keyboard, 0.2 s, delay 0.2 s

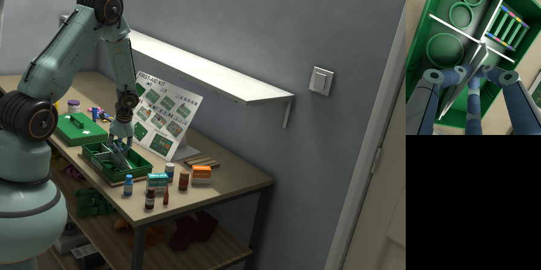R -228 707 1488, -11 96 26, 79 -7 61, 0, tips 0 -10 146, 6 4 145, -5 4 146. Base. Camera 779, 5 38 93, 99 -14 0

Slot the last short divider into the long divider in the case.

> r2 w1 z9
